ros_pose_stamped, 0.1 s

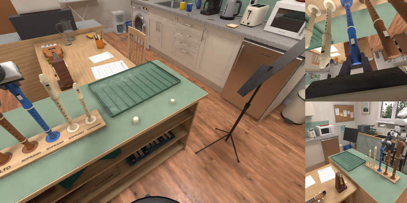R 638 504 337, 55 43 -72, -62 79 0, 28. Base. Camera 251 3 645, 73 3 -69, 5 -100 0
pose: {position: {x: 0.6382, y: 0.5043, z: 0.3375}, orientation: {x: -0.302, y: 0.876, z: 0.123, w: 0.356}}
gripper: {position: 0.0283}
base: {forward: 0.0000, left: 0.0000, turn_left: 0.000}

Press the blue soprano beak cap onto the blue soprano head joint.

pose: {position: {x: 0.6373, y: 0.5033, z: 0.3356}, orientation: {x: -0.303, y: 0.878, z: 0.121, w: 0.351}}
gripper: {position: 0.0433}
